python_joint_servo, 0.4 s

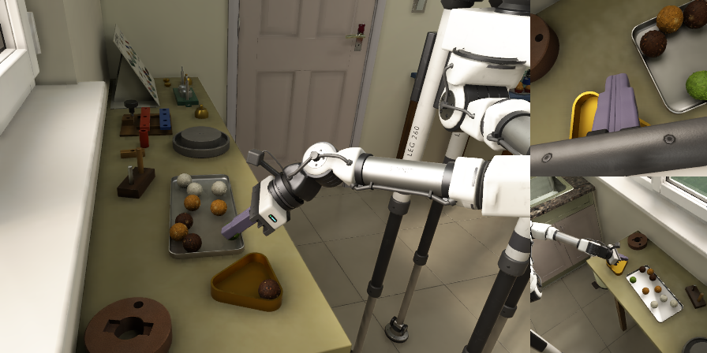R joints -52 94 104 130 135 44 -58, 715 -184 901, 55 -49 -68, -67 -75 0, 0. Torso joints 640. Camera 1079 306 1352, -59 -65 -48, -76 65 6
arm.servo_j([-0.903, 1.643, 1.807, 2.274, 2.362, 0.765, -1.010])
arm.gripper.move(0.000)
torso.move(0.640)

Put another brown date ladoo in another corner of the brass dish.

arm.servo_j([-0.727, 1.827, 1.823, 2.155, 2.017, 0.777, -0.800])
arm.gripper.move(0.040)
